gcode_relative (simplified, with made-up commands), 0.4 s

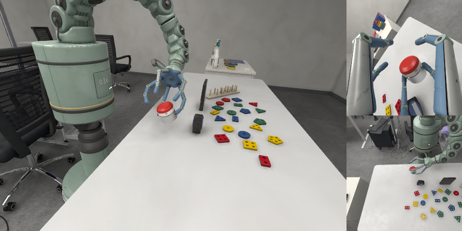R 476 -165 136, 3 -92 -40, 28 39 -88, 100, tips 0 -54 191, 51 -17 191, 34 47 192, -34 46 192, -51 -17 191. Camera 638 -682 365, -21 87 -45, 97 25 4

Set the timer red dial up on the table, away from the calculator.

G91 G1 X13.6 Y-71.5 Z-29.0 A-13.2 B15.5 C0.6 S85.7
M100 (middle) -2.2 -2.3 -1.0
M100 (ring) 1.9 -1.9 -1.0
